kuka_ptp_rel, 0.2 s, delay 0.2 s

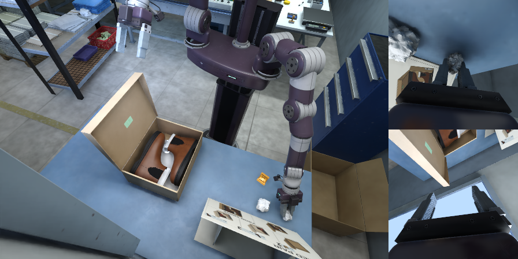R joints 1 2 -5 119 20 29 -16, 483 -160 1379, 58 15 -80, -5 99 15, 86. L joints 52 78 59 18 -34 -11 24, 393 576 806, 43 37 -82, -65 76 0, 25. Torso joints 905. Base. Camera 832 322 1727, -50 -32 -80, -58 82 4

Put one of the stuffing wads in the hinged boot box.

R: PTP_REL {A1 0.08, A2 -0.01, A3 0.00, A4 0.00, A5 0.10, A6 0.04, A7 -0.14}
L: PTP_REL {A1 -1.29, A2 -10.19, A3 5.41, A4 5.42, A5 -0.37, A6 0.41, A7 0.09}
L: GRIP(23.4)
